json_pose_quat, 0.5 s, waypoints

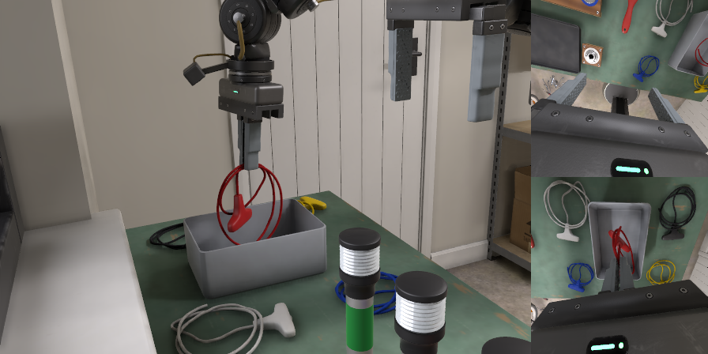R 712 -139 181, 9 1 -100, 23 -97 1, 4. L 611 169 312, 0 0 -100, 0 -100 0, 110. Camera 932 582 409, -30 -90 -32, -94 34 -6
{"right": {"position": [0.712, -0.139, 0.181], "rotation": [0.001, 0.992, 0.117, 0.046], "gripper": 0.004}, "left": {"position": [0.611, 0.169, 0.312], "rotation": [0.000, 1.000, 0.000, 0.000], "gripper": 0.110}}

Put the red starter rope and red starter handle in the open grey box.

{"right": {"position": [0.707, -0.128, 0.089], "rotation": [-0.001, 0.992, 0.117, 0.050], "gripper": 0.000}, "left": {"position": [0.610, 0.168, 0.312]}}
